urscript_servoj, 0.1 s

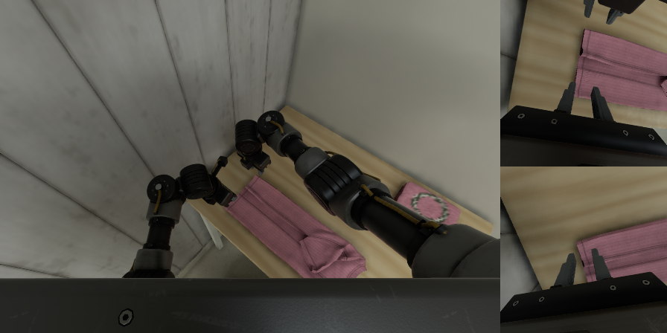R joints 45 -10 -39 41 -58 -78 134, 565 -25 99, 9 -16 -98, -67 -74 5, 30. L joints 8 -7 -1 93 -70 -76 30, 462 70 97, 25 -34 -91, -67 -74 9, 30. Torso joints 945. Base. Head 0 58. Camera 119 1 827, 53 0 -85, 0 -100 0
servoj([0.7869, -0.1690, -0.6749, 0.7142, -1.0149, -1.3632, 2.3421]) # right
rq_move(185) # right
servoj([0.1350, -0.1145, -0.0110, 1.6151, -1.2148, -1.3267, 0.5269]) # left
rq_move(186) # left
set_torso([0.945])
set_base([0.000, 0.000, 0.0000])
set_head([-0.0004, 1.0124])

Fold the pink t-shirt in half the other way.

servoj([0.7842, -0.1631, -0.6722, 0.7204, -1.0192, -1.3618, 2.3425]) # right
servoj([0.1354, -0.1118, -0.0244, 1.6138, -1.1993, -1.3261, 0.5246]) # left
set_base([0.000, 0.000, 0.0166])
